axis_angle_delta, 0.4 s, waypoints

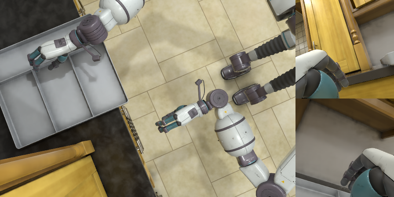R 1044 -343 1041, 67 13 -73, 74 -19 65, 35, tips 21 30 153, 30 86 155, 6 86 154. L 697 36 880, 80 -7 -60, -59 -29 -75, 37, tips 22 -29 153, 30 -87 154, 6 -86 154. Camera 772 40 2196, -4 -9 -99, -92 40 0

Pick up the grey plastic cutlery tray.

right position: 4.0 1.9 -1.3; rotation: -0.80 0.58 -0.15 17.7; gripper: 3.5; thumb: 0.0 0.0 0.0; index: 0.0 0.0 -0.1; middle: 0.0 0.0 -0.1
left position: 1.6 -1.8 -3.0; rotation: 0.85 -0.38 -0.36 8.7; gripper: 3.7; thumb: 0.0 0.1 0.0; index: 0.0 0.0 0.0
